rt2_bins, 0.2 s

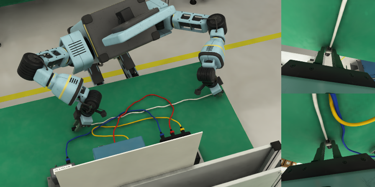R 435 -410 20, -9 -46 -88, 98 -21 1, 23. L 611 306 17, 11 46 -88, -97 23 0, 24. Base. Camera 1422 -661 1712, -49 30 -82, 51 86 1

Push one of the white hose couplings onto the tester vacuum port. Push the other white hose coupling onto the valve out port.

0 128 128 128 128 128 128 255 128 128 128 128 128 128 255 128 128 128
